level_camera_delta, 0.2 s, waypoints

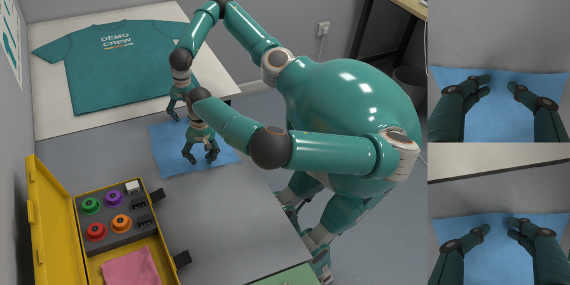R -107 883 1038, -1 100 0, 96 1 28, 29, tips 0 -23 146, 12 23 147, -12 22 146. L -41 879 830, 0 100 -1, -96 0 -28, 29, tips 0 23 145, 12 -22 147, -12 -23 147. Base. Camera 1689, 0 70 72, 100 0 0

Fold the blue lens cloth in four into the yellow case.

R500506500500500500499t500500500i500500500m500500500 L500507500500500500501t500500500i500500500m500500500 B500500500
